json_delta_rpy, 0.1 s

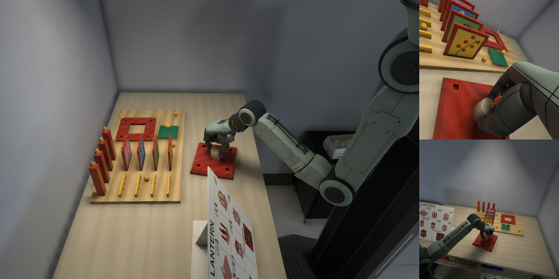R 357 -375 66, -1 0 -100, 55 -84 -1, 18, tips 19 31 149, 20 82 150, 8 53 76, -14 51 68. Base. Camera 648 402 846, -24 -71 -66, -96 29 3

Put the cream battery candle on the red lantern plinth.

{"arm": {"grip": 0.02}}
